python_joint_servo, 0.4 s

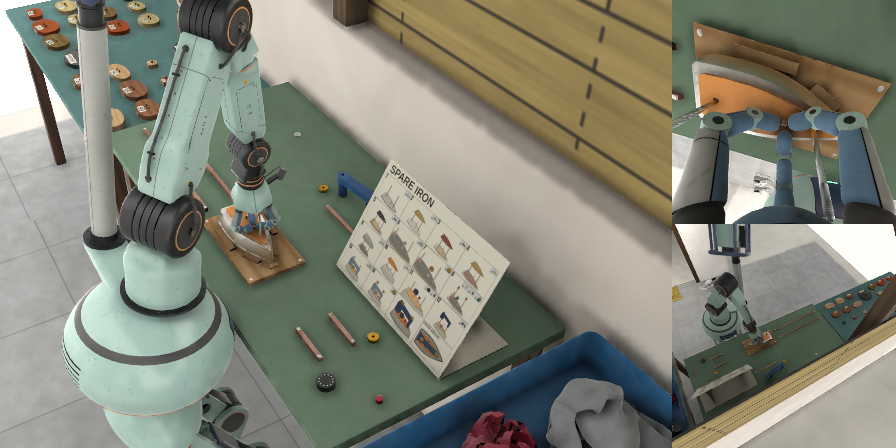R joints -31 18 145 26 4 110, 233 187 63, 5 14 -99, -25 -96 -15, 12, tips 0 -14 133, 13 7 133, -12 7 133. Torso joints 276. Base. Camera -335 -1155 1246, 39 67 -63, 86 -51 0
arm.servo_j([-0.548, 0.316, 2.533, 0.447, 0.065, 1.920])
arm.gripper.move(0.012)
arm.move_thumb(0.000, -0.014, 0.133)
arm.move_index(0.013, 0.007, 0.133)
arm.move_middle(-0.012, 0.007, 0.133)
torso.move(0.276)
base.move(0.000, 0.000, 0.000)

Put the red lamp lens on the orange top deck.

arm.servo_j([-0.556, 0.217, 2.532, 0.169, 0.161, 2.207])
arm.gripper.move(0.024)
arm.move_thumb(0.000, -0.020, 0.133)
arm.move_index(0.018, 0.010, 0.133)
arm.move_middle(-0.018, 0.010, 0.133)
